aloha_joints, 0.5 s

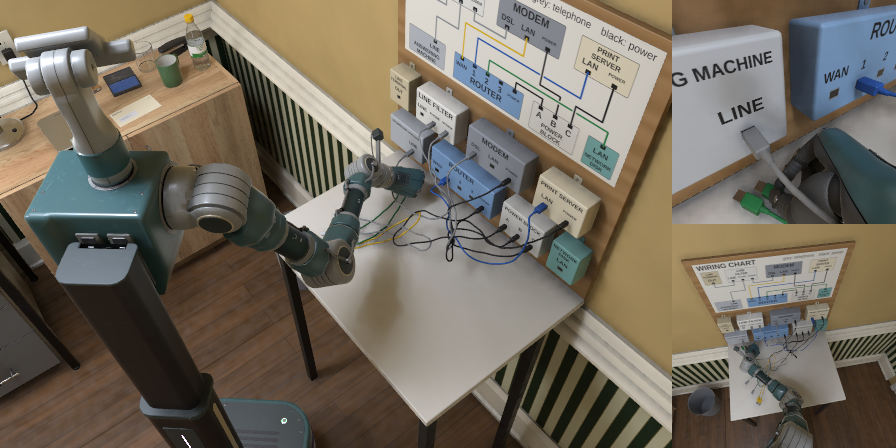R joints 12 27 1 73 -20 -59 119, 569 -506 21, 61 -11 -78, -18 -98 0, 0, tips 17 40 123, 17 54 123, 7 45 64, -10 42 57, -22 41 52. Torso joints 866. Base. Camera -627 -485 1248, 64 11 -76, 8 -99 -8
[0.203, 0.470, 0.026, 1.279, -0.347, -1.030, 2.080, 0.00, 0.017, 0.040, 0.123, 0.017, 0.054, 0.123, 0.007, 0.045, 0.064, -0.010, 0.042, 0.057, -0.022, 0.041, 0.052, 0.866, 0.000, 0.000, 0.000]

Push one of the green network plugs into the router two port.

[0.149, 0.485, 0.052, 1.318, -0.328, -1.026, 2.073, 0.00, 0.018, 0.058, 0.115, 0.020, 0.039, 0.116, 0.007, 0.045, 0.063, -0.010, 0.043, 0.056, -0.022, 0.042, 0.051, 0.866, 0.000, 0.000, 0.000]
